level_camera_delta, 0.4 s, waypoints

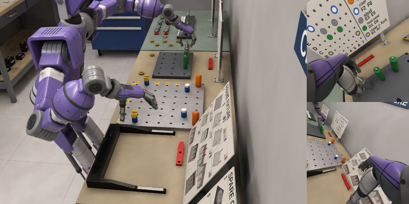R -94 680 977, 16 98 8, 88 -17 44, 96, tips 15 -12 123, 21 106 124, 4 106 125, -13 107 122. L 151 829 1853, 0 100 0, -99 0 15, 38, tips 15 -20 124, 24 -74 126, 6 -74 126, -10 -40 66. Base. Camera 924, -3 55 83, 100 6 0

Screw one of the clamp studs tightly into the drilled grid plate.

R500500500t500500500i500500500m500500500r500500500 L500530499500500500484t500493500i500512500m500510500r500500500 B500500500
